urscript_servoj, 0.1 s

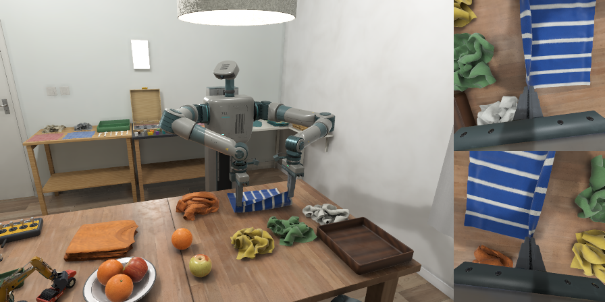R joints 99 27 -115 96 97 -69 -24, 625 -133 61, -1 0 -100, 100 0 -1, 2. L joints 90 28 -97 91 89 -82 -27, 647 128 79, 0 0 -100, -100 0 0, 2. Torso joints 627. Base. Camera 1730 -536 712, -91 28 -32, 30 96 0
servoj([1.7329, 0.4667, -2.0105, 1.6668, 1.6932, -1.1986, -0.4237]) # right
rq_move(250) # right
servoj([1.5628, 0.4881, -1.6968, 1.5930, 1.5611, -1.4393, -0.4672]) # left
rq_move(251) # left
set_torso([0.627])
set_base([0.000, 0.000, 0.0000])

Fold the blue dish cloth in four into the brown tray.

servoj([1.7013, 0.4410, -2.0222, 1.5969, 1.6872, -1.1759, -0.4612]) # right
rq_move(254) # right
servoj([1.5332, 0.4607, -1.7092, 1.5116, 1.5411, -1.4090, -0.5163]) # left
rq_move(255) # left
set_torso([0.631])
set_base([0.000, 0.000, -0.0003])
